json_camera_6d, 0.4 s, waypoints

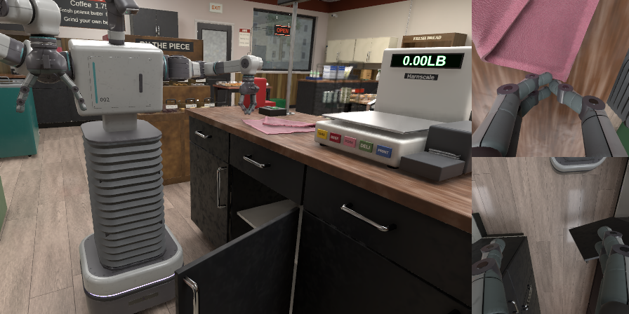R -504 -141 832, -3 95 29, 87 -12 49, 126, tips 0 -75 146, 12 74 147, -12 74 147. L 57 -233 1544, -3 96 29, -86 13 -49, 0, tips 0 6 145, 12 -6 146, -12 -6 146. Camera 1185, 3 -96 -30
{"right": {"position": [-0.504, -0.141, 0.832], "rotation": [-0.501, -0.271, 0.822, 0.865, -0.121, 0.487], "gripper": 0.126, "thumb": [0.000, -0.075, 0.146], "index": [0.012, 0.074, 0.147], "middle": [-0.012, 0.074, 0.147]}, "left": {"position": [0.057, -0.233, 1.544], "rotation": [0.509, 0.267, -0.818, -0.861, 0.125, -0.494], "gripper": 0.000, "thumb": [0.000, 0.006, 0.145], "index": [0.012, -0.006, 0.146], "middle": [-0.012, -0.006, 0.146]}}

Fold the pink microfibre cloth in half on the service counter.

{"right": {"position": [-0.504, -0.141, 0.832], "rotation": [-0.501, -0.271, 0.822, 0.865, -0.121, 0.487], "gripper": 0.126, "thumb": [0.000, -0.075, 0.146], "index": [0.012, 0.074, 0.147], "middle": [-0.012, 0.074, 0.147]}, "left": {"position": [0.079, -0.240, 1.514], "rotation": [0.665, 0.241, -0.707, -0.746, 0.174, -0.643], "gripper": 0.029, "thumb": [0.000, 0.023, 0.146], "index": [0.012, -0.023, 0.146], "middle": [-0.012, -0.023, 0.146]}}
